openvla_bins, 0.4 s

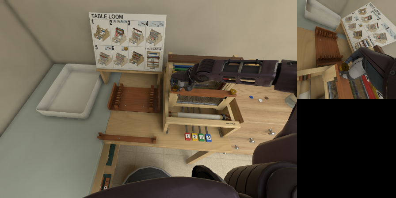R 134 -58 630, 0 56 83, -65 -63 42, 12, tips 13 22 105, 13 56 105, 6 38 53, -8 36 47, -18 35 43. Base. Head -10 56. Camera 1489, 0 -56 -83

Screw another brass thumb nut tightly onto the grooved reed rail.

129 129 125 128 128 128 61 126 113 131 127 142 130 128 128 128 128 128 128 128 128 128 128 128 128 128 128
